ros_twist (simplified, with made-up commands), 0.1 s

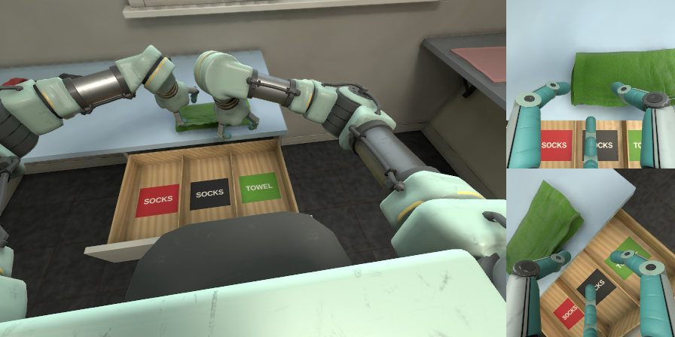R 558 -26 921, 36 -13 -92, -92 -22 -33, 67, tips 0 -42 147, 36 21 147, -36 21 147. L 664 147 922, 53 0 -85, 43 -86 26, 70, tips 0 43 147, 37 -21 147, -37 -21 146. Base. Head -8 56. Camera 97 -9 1365, 55 -8 -83, -14 -99 0

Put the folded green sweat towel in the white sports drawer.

right_twist: {linear: {x: 0.092, y: -0.018, z: 0.021}, angular: {x: -0.24, y: -0.11, z: 0.70}}
right_gripper: {position: 0.070}
right_thumb: {thumb_x: 0.000, thumb_y: 0.000, thumb_z: 0.000}
right_index: {index_x: 0.000, index_y: 0.000, index_z: 0.000}
right_middle: {middle_x: 0.000, middle_y: 0.000, middle_z: 0.000}
left_twist: {linear: {x: 0.000, y: 0.000, z: 0.000}, angular: {x: 0.00, y: 0.00, z: 0.00}}
left_gripper: {position: 0.070}
left_thumb: {thumb_x: 0.000, thumb_y: 0.000, thumb_z: 0.000}
left_index: {index_x: 0.000, index_y: 0.000, index_z: 0.000}
left_middle: {middle_x: 0.000, middle_y: 0.000, middle_z: 0.000}
cmd_vel: {linear: {x: 0.000, y: 0.000}, angular: {z: 0.00}}
head: {pan: 0.00, tilt: 0.00}
